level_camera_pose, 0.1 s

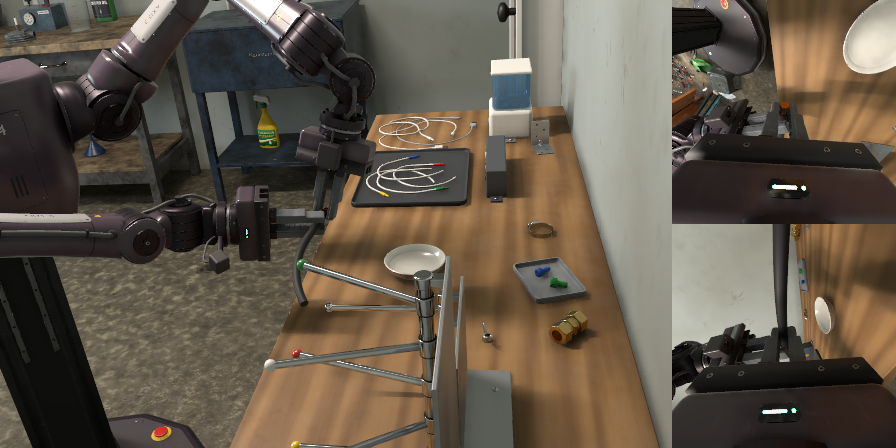R -84 476 968, 99 12 6, -13 98 13, 11. L -71 467 994, -30 95 -12, 91 24 -34, 13. Camera 612, -5 44 89, 99 11 0
R479619492599512506487598513011 L482617498470595488591524466013

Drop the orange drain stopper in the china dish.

R479619490599513504487598513000 L483617500471595489591524466000
